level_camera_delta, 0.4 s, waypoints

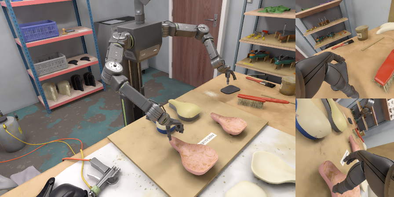R 105 705 798, 22 94 -26, 76 0 65, 69, tips 13 -1 104, 20 80 105, 5 80 105, -8 34 55, -18 33 50. L 592 694 1360, 27 92 -28, -75 2 -66, 81, tips 13 11 103, 20 -89 104, 5 -90 105, -8 -34 56, -18 -33 50. Base. Camera 831, -3 51 86, 100 6 0

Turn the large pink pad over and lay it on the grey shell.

R499548500500500500500t501500500i500500500m500500500r500500500l500500500 L500500500t501499500i500500500m500500500r500500499l500500500 B500500500
